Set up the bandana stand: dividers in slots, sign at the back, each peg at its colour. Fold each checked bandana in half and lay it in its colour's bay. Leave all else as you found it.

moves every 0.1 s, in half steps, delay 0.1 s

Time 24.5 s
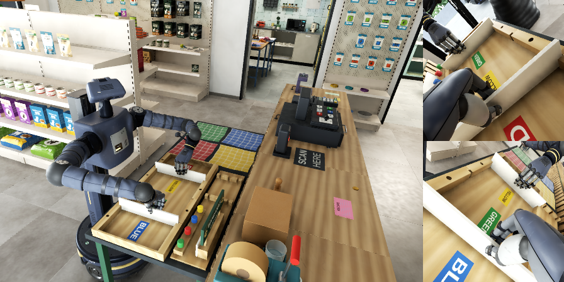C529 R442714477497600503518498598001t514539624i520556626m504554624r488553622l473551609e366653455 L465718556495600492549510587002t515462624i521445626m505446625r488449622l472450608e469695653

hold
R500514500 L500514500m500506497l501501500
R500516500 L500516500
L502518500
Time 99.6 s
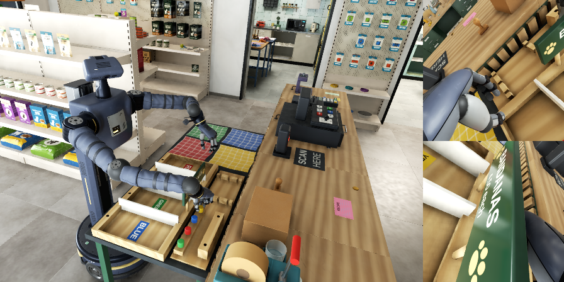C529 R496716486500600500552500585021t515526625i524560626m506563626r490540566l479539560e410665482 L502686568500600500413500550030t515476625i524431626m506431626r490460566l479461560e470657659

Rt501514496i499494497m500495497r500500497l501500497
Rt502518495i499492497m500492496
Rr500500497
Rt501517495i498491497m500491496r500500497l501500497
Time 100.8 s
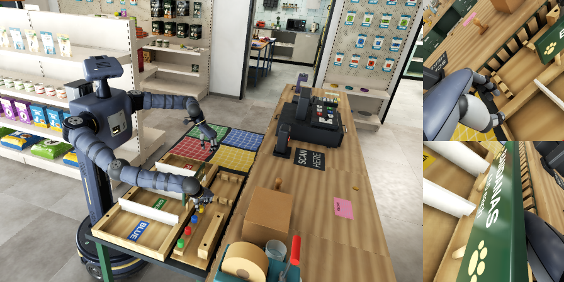C529 R496715486500600500552500585018t515528624i524559625m505563625r491540558l479540553e410665482 L502686568500600500413500550030t515476625i524431626m506431626r490460566l479461560e470657659

R500474500r499502499l500501499
R500470500
R500464500
R500454500
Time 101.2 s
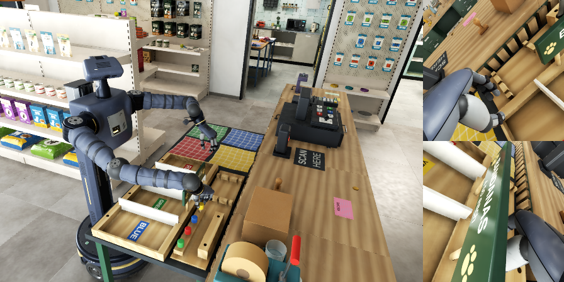C529 R496711486500600500552500585017t515528624i524559625m505563625r490542556l478541551e410663481 L502686568500600500413500550030t515476625i524431626m506431626r490460566l479461560e470657659

R500444498
R502436499
R502432500
R502430500e506458501
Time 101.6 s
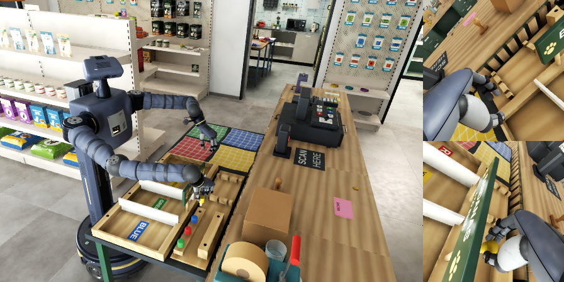C529 R496699486500600500552500585017t515528624i524559625m505563625r490542556l478541551e411658480 L502686568500600500413500550030t515476625i524431626m506431626r490460566l479461560e470657659

R500426500e506452501
R498422500
R495424503
R490426506
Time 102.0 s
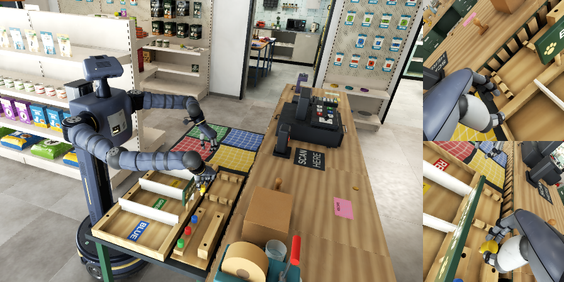C529 R496683486500600500552500585017t515528624i524559625m505563625r490542556l478541551e412649481 L502686568500600500413500550030t515476625i524431626m506431626r490460566l479461560e470656659

R478436513500498500500
R460450523500496500500
R445466532500494500500
R436476536500494500500
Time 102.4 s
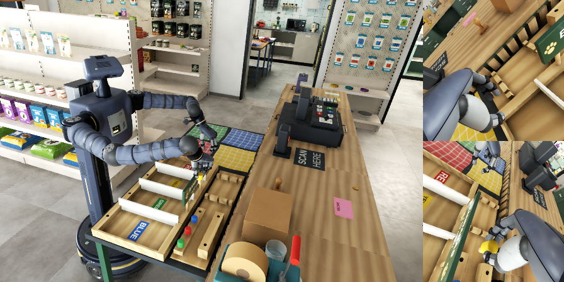C529 R492670489500600500551500586017t515528624i524559625m505563625r490542556l478541551e409645477 L502686568500600500413499550030t515476625i524431626m506431626r490460566l479461560e470656659

R440486535e453514456
R457492527501496502500
R475496517
R490498506
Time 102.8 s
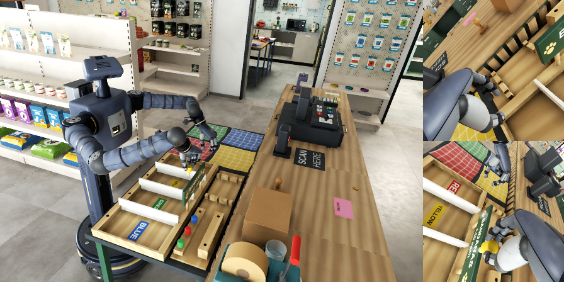C529 R480666496500600499548501588017t515528624i524559625m505563625r490542556l478541551e399648468 L502686568500600500413499550030t515476625i524431626m506431626r490460566l479461560e470657659

R498500501
hold
hold
R494500507
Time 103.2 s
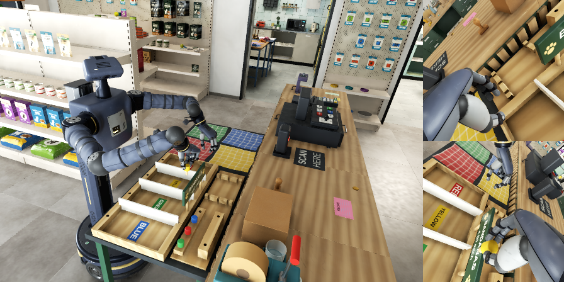C529 R479666497500600500548500588017t515528624i524559625m505563625r490542556l478541551e399648468 L502686568500600500413500550030t515476625i524431626m506431626r490460566l479461560e470657659

R486502515500498498500
R473506527499498498500
R461508536499496498500
R450508548499494498500
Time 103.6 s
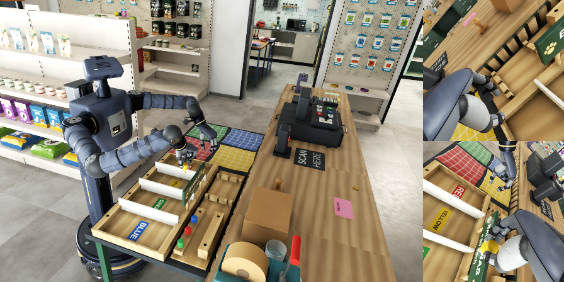C529 R475667501501600499547500588017t515528624i524559625m505563625r490542556l478541551e397650466 L502686568500600500413499550030t515476625i524431626m506431626r490460566l479461560e470657659

R442508556499494498500
R438510561499494498500e466512480
R438512561499494498500
R438516561499494498500
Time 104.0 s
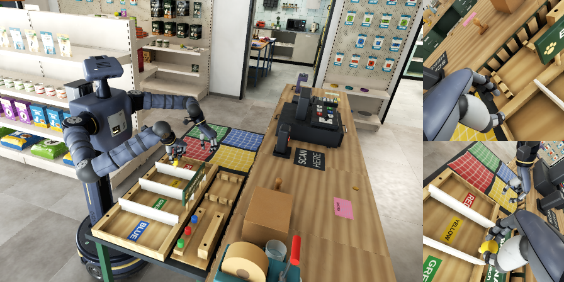C529 R462669513503600498543501590017t515528624i524559625m505563625r490542556l478541551e390653462 L502686568500600500413499550030t515476625i524431626m506431626r490460566l479461560e470657659

R439520560
R442526556500496500500
R442532552500496500500
R445538551
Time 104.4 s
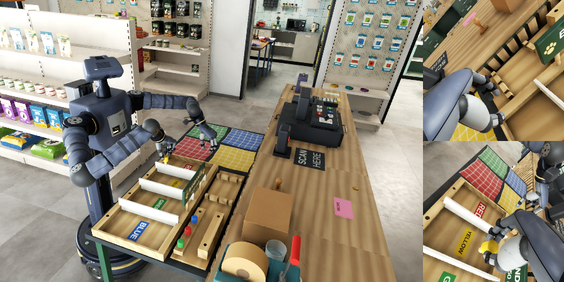C529 R450674525504600497540501592017t515528624i524559625m505563625r490542556l478541551e385657459 L502686568500600500413499550030t515476625i524431626m506431626r490460566l479461560e470657659

R445542551502498500500
R445544551e482516496
R445544551500498500500e486514497
R445544551t500516495i499492498m500490496r500501500l500501500e492516500
